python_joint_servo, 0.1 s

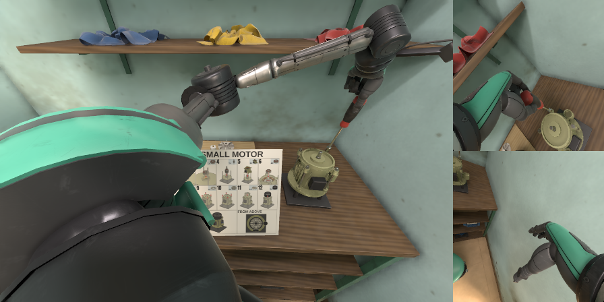R joints 112 105 -58 127 -72 100 -161, 258 -376 481, 0 0 -100, 99 14 0, 96, tips 15 -12 123, 21 106 124, 4 106 125, -13 107 122, -28 104 102. L joints 91 45 -71 88 52 -84 56, 615 240 386, 14 3 -99, -94 -31 -14, 14, tips 15 -26 124, 15 -66 125, 7 -45 63, -10 -43 56, -22 -42 51. Torso joints 414. Base. Head 57 39. Camera 49 71 585, 42 65 -63, 84 -55 -1
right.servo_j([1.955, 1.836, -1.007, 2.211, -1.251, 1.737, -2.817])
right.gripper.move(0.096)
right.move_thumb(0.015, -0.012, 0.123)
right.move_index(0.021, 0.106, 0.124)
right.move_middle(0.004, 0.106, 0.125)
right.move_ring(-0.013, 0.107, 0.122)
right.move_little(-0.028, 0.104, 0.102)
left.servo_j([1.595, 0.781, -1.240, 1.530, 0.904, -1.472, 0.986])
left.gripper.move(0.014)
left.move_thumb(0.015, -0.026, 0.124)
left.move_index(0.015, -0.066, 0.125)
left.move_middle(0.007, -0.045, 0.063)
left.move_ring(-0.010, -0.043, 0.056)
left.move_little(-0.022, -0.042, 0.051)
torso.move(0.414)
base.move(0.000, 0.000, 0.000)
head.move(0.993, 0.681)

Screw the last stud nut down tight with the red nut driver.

right.servo_j([1.954, 1.832, -1.007, 2.210, -1.253, 1.737, -2.814])
left.servo_j([1.578, 0.808, -1.214, 1.508, 0.995, -1.389, 0.781])
left.gripper.move(0.000)
left.move_thumb(0.018, -0.063, 0.108)
left.move_index(0.022, -0.029, 0.107)
head.move(0.992, 0.681)
